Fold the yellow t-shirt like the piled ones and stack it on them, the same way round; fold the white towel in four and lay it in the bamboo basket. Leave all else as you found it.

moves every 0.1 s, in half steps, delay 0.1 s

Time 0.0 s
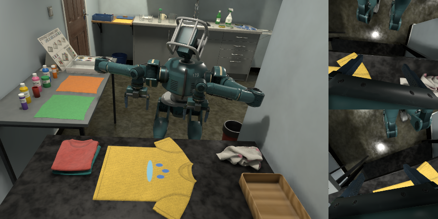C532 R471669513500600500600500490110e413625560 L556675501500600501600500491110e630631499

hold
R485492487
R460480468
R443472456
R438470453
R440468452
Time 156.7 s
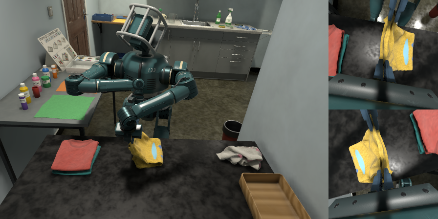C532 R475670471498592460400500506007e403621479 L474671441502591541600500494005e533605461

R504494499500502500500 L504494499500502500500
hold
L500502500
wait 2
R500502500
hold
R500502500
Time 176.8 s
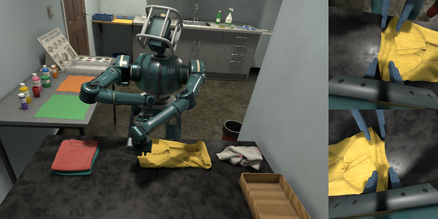C532 R487694471496589455400500508031e421625470 L485694447504589545600500492031e535627473

R512508508504500499511 L514510491496500501511
R519510510506500499500 L518510488494500501500
R519510510506498499507 L516510488494500499506
R516510509506498501500 L516510488494498499500
R514512509506500501500 L514510489494498501500
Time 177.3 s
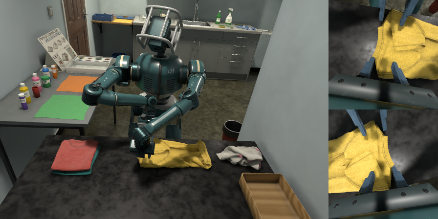C532 R491696474497591459400500507048e425627469 L489697444503591541600500493048e540626472

R512512506504500499500 L511510493
R505512503 L503512497498500500500
R500512500 L500512500
R500512500 L498512500
R500510500 L500512500
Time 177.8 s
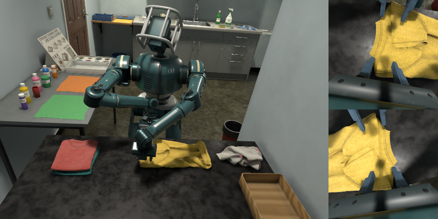C532 R492699474497592461400500507048e426629468 L490700443503592539600500493048e541628472

R500510500 L500512500
R500512500 L500510500
R500512500 L500512500
R500512500 L500512500
R500512500 L500512500
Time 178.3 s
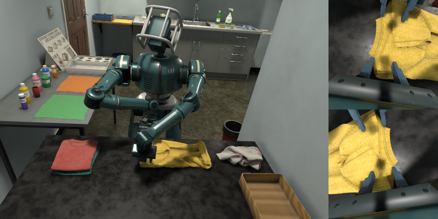C532 R492702474498592460400500507048e427631469 L490702443503592539600500493048e540629472

L500512500500500500497
L500510500500500500509
R498510498502500502500
hold
hold
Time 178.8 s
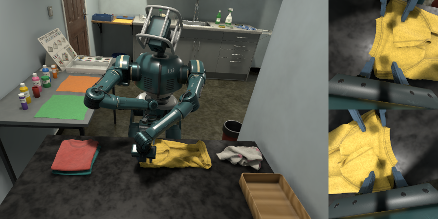C532 R492702474498592460400501507048e426631469 L490703443503592539600499493047e540630472

hold
R500510500502500502490 L500510500500500502490
hold
hold
R494510499
R494510499501500504490 L496510501500500502490
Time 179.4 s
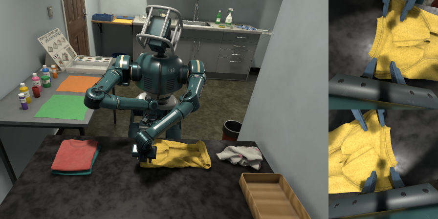C532 R493702474499592460400502507038e426631469 L491703443504592539600499493038e540630472

hold
hold
hold
R494510499503502503490 L496510501500502502490
hold
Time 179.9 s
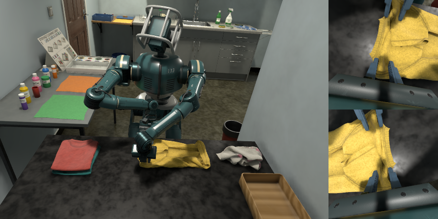C532 R493702474499592460400502507020e426631469 L490702443504592539600499493020e540630472

R496512501503500503497 L496510501500500502497
hold
hold
hold
R494510501502500502491 L498510502500500502491
R494510501502500502491 L498510502500500502491
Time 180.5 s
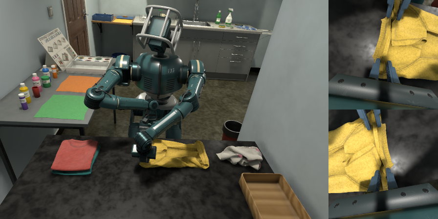C532 R493702474498592460400501507018e426631469 L490702443504592539600499493018e539630472

R496512499501500504495 L496510501500500502495
R496512499501500504495 L496510501500500502495
hold
hold
hold
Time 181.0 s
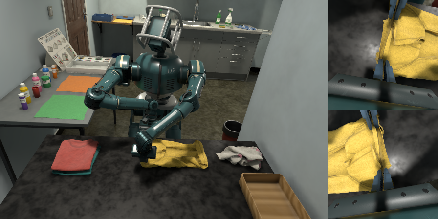C532 R493702474498592460400501507005e426631469 L490702443503592539600500493005e540630472

R496512501502500502490 L498510500500502500490
hold
hold
hold
hold
R498494500e500488498 L500494502
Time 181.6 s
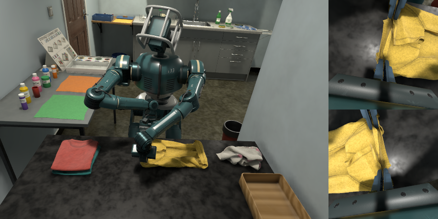C532 R493702474498592460400501507005e426631469 L490702443503592539600499493004e540630472

R500476500e502476498 L502476502
R504462499 L504462501
R504456501 L504456501
R504456501 L504456501
R504458501 L506456501
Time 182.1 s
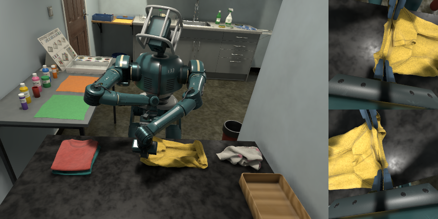C532 R493693474498592461400500507004e427625468 L491693443503592539600500492004e543623471

R504460501 L506456501e510466500
R504462501 L504460501
R504476499 L502476500
R502490500
L500500500
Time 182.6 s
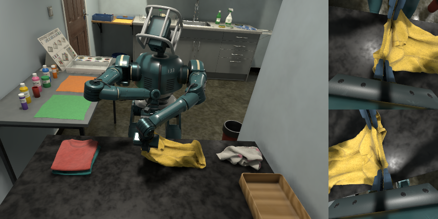C532 R494685474498592461400500507004e427621468 L492686443503592539600500492004e545618471

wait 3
R500502500
R502502500
hold
R500502500
hold
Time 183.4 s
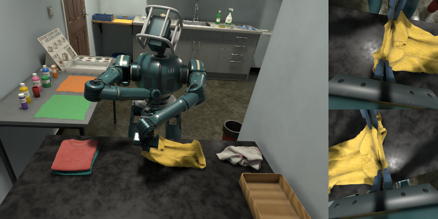C532 R494685474498592461400500507004e427621468 L492686443503592539600500492004e545618471

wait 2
R500498500 L500498500
R500490500e502486500 L500490500e502490502
R500478500e502474500 L500478500e502478502
R500468500e502464500 L500468500e502466500
R500458500e502458500 L500458500e502458500
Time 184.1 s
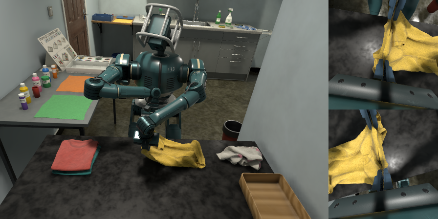C532 R494681474498592461400500507004e427616468 L492681443503592539600500492004e545614471

R500450500e500452500 L500450500e502450500
R500442502e500448500 L500442500e502446500
R500444500e500448500 L500444500e502448500
R500452500e500452500 L500452500e500452500
R500454500e500454500 L500454498e500454500
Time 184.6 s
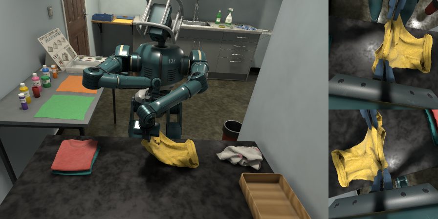C532 R494667474498592461400500507004e427603468 L492667443503592539600500492004e546600471

R500454500e500454500 L498454498e500454500
R500454500e500454500 L498454500e500452500
R500454500e500452500 L500454500e502452500
R500454500e500452500 L500454500e502452500
R500452500e500452500 L500452500e502452500
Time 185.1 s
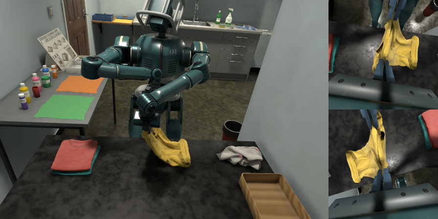C532 R494654474498592461400500507004e427590468 L492655443503592539600500492004e545588471

R500452500e500452500 L500452500e502452500
R500454500e500454500 L500454500e502452500
R500454500e500454500 L500454500e502452500
R500454500e500454500 L500454500e502452500
R500454500e502454500 L500454500e502454500
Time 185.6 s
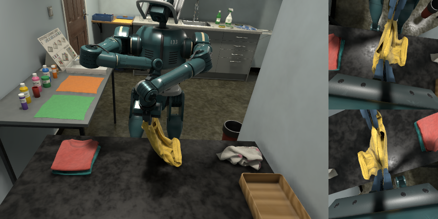C532 R494643474498592461400500507004e427581468 L492644443503592539600500492004e545578471

R500460500e502456500 L500460500e500456500
R500470500e502464500 L500470500e500464500
R500482500e502478500 L500482498e498476502
hold
L500498500
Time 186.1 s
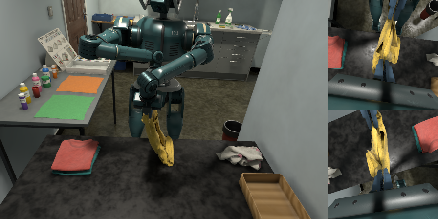C532 R494636474497592461400500507004e427571468 L492636443503592539600500493004e545568471

hold
hold
hold
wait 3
R503472503 L502474502
R505446505 L507448505
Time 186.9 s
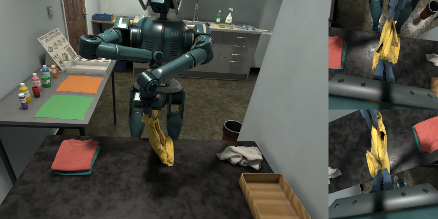C532 R494635474498592461400500507004e427571468 L492636443503592539600500492004e545568471

R508434506 L510434506
R508436506 L508434506500498502500
R507436505500502502500 L507436505
R505436505500500502500 L508436506500498500500
R506434507500494500500 L514432507500492500500
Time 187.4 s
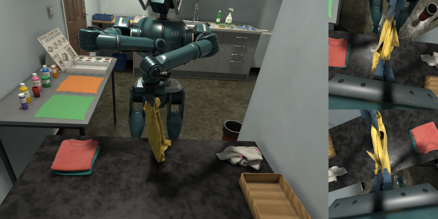C532 R496618476497592461400500507004e429560469 L494619445502592539600501493004e550557472

R504432507498486500500 L518430508500486500500
R501430506500482500500 L522428507500484500500e531454511
R501432506500482500500 L522430507502482500500
R499440504500478500500 L522438507502478500500
R497448503500474500500 L523448509500474500500
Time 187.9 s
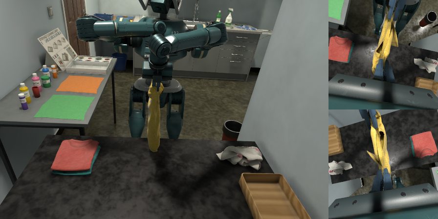C532 R497600477503592461400500494004e425552472 L499600446497592539600500507004e559547475

R495452503500472502500 L525452509500472500500
R495456503500472502500e474482514 L525456511500472502500
R494466501500472500500 L523466509500472500500
R494478499500474500500 L519476510500474500500
R492484500500474500500 L516484509502474500500
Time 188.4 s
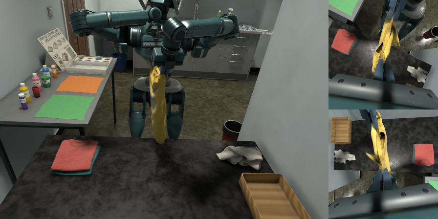C532 R496589478511592463404500471004e419549475 L505590448488592537596501529004e568541478

R491484498500474500500 L516486509502474500500
R494484499500474500500 L517486511500474502500
R494486499500474500500 L517484511500474500500e535480521
R493488497500474500500 L517488511500474500500e534480521
R490492494500472500500 L515492513500472500500
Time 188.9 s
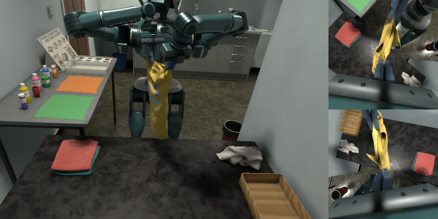C532 R494585478520592466414500449004e413552477 L509586451480592533586500551004e578537482

R490494494500472500500 L516494515500472500500
R492494494500472500500 L515492513500472500500
R492492494500472500500 L513494513502472502500
R492494494500472500500 L514494515500470502500
R492496494500472500500 L514496515500470500500
